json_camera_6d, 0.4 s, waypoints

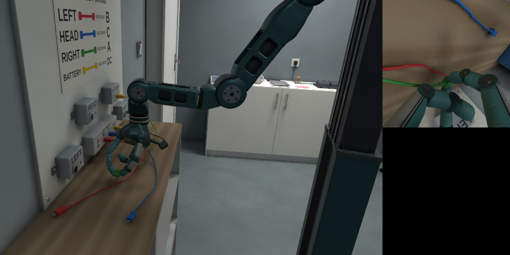R -202 127 824, -30 89 -35, -23 -42 -88, 25, tips 0 29 106, 12 7 148, -17 10 151. Base. Camera 455, 6 -94 -35
{"arm": {"position": [-0.202, 0.127, 0.824], "rotation": [0.926, 0.178, -0.333, -0.235, -0.419, -0.877], "gripper": 0.025, "thumb": [0.000, 0.029, 0.106], "index": [0.012, 0.007, 0.148], "middle": [-0.017, 0.010, 0.151]}, "base": [0.000, 0.000, 0.000]}

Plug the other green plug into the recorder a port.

{"arm": {"position": [-0.202, 0.086, 0.819], "rotation": [0.781, 0.254, -0.571, -0.416, -0.471, -0.778], "gripper": 0.010, "thumb": [0.000, 0.029, 0.106], "index": [-0.001, -0.001, 0.139], "middle": [-0.001, 0.001, 0.142]}, "base": [0.000, 0.000, 0.000]}
